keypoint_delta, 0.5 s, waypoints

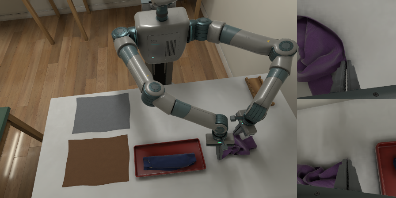R 327 1048 245, 17 92 -36, -97 22 9, 2. L 453 1059 383, 0 100 -1, -14 1 99, 5. Base. Camera 1934, -5 86 51, 100 6 0

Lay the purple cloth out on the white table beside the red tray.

R498480502497501500505500499 L501484504494499497495500506 B500500500
